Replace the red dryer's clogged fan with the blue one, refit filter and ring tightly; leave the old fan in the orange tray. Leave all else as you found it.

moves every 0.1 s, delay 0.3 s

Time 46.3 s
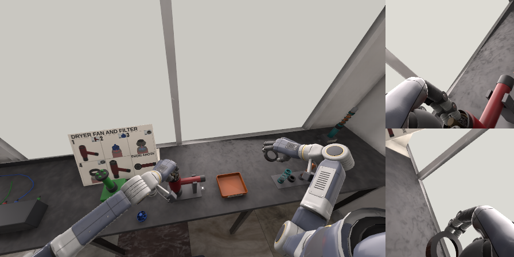C543 R588641354497594535425475562052t516515624i524582626m506581625r490543556l478542551e568629267 L474653334512596525459527413006t515464624i524444626m506443625r490460565l479461559e398619247

Lr500500497l500499498
L499499499r500499498l500500498
L499493499t501493498m500504499r500499498l500500498
L499487499r500499498l500499498
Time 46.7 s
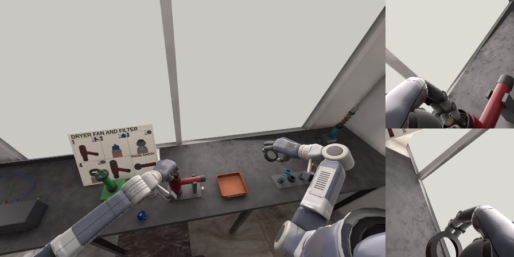C543 R588641354497594535425475562052t516515624i524582626m506581625r490543556l478542551e568629267 L474653334512596525459527413006t515464624i524443626m506443625r490460561l479460555e398619247

L500483499
L502482499t500492498r500499499
L511481500500502500500r500499499
L522483502500503500500i499504499
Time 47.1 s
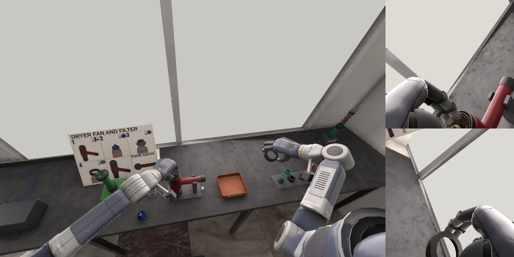C543 R588641354497594535425475562052t516515624i524582626m506581625r490543556l478542551e568629267 L473650334512596525459527413005t516464624i524444626m506443626r490459559l479459553e397618248

L536492503501504500500l500500499e517501529
L546502504501505500500m500504498r499499499
L550506505500506500500t501491497i499504498m500505498
L550507504500507500500
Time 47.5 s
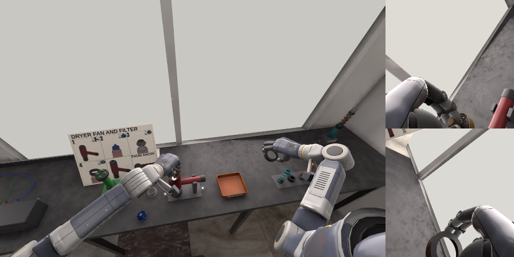C543 R588641354498594535425475562052t516515624i524582626m506581625r490543556l478542551e568629268 L479643335512596524457527414005t516464624i524444626m506443626r490458558l478459552e399617255

L550506504501506500500r500500499e529496531
L550506505501506499500e530493531
L550506505501506499500e532491529
L549506505501506499500
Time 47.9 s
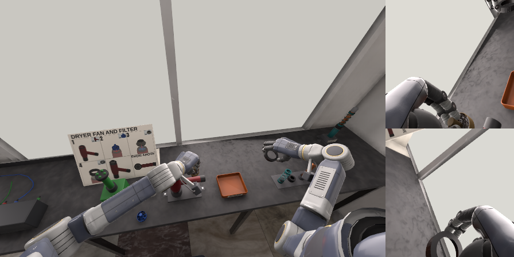C543 R587641354498594535425475562052t516515624i524582626m506581625r490543556l478542551e568629267 L499645337514596523449527418005t516464624i523444625m507443626r490457557l478459551e410618268

L549506505501507499500
L549508505500507500500
L547514505500506500500
L542522505501506499500e536491512
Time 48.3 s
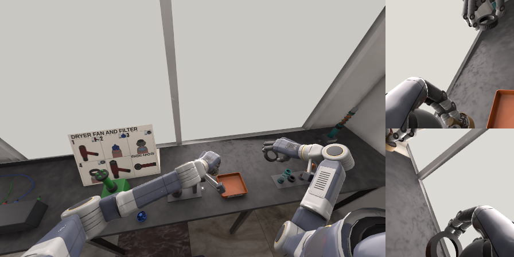C543 R588641354498594535425475562052t516515624i524582626m506581625r490543556l478542551e568629267 L522648340516596522442527423005t516464624i523444625m507443626r490457556l478459551e424614281

L529533503501504499500e528497503
L516543502e523505495
L506546500e518510490
L500544500e514510489
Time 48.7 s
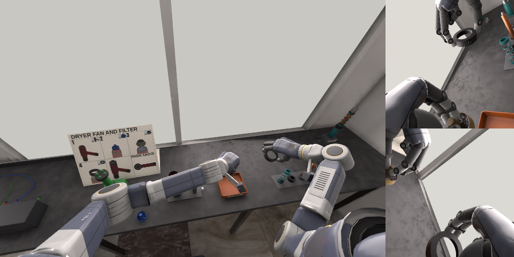C543 R587641353498594535425475562052t516515624i524582626m506581625r490543556l478542551e567629267 L542654342518596520435527429005t516464624i523444625m507443626r490457556l478459551e441609289

L497535500
L497524499
L498512499
hold
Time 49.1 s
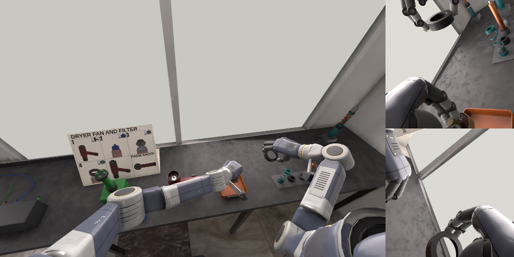C543 R587641353498594535425475562052t516515624i524582626m506581625r490543556l478542551e567629267 L547673343518596520434527430005t516464624i523444625m507443626r490457556l478459551e449612285

hold
hold
hold
hold
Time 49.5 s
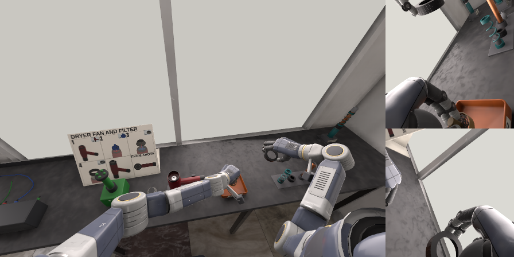C543 R587641353497594535425475562052t516515624i524582626m506581625r490543556l478542551e567629267 L547680343519596520434527430005t516464624i523444625m507443626r490457556l478459551e451614283

L499498499
hold
Rt500525495
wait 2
L499508499i500503499
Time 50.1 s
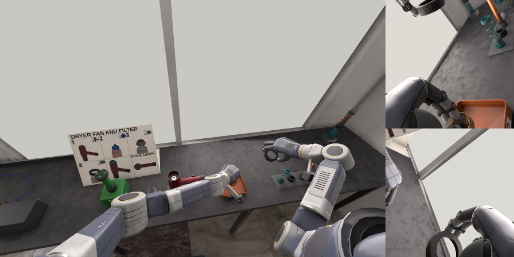C543 R587641353497594535425475562052t516515624i524582626m506581625r490543556l478542551e567629267 L547679343519596520434527430005t516464624i523444625m507443626r490457556l478459551e451614283

L499517499
L499522499
L499521499
L499517499
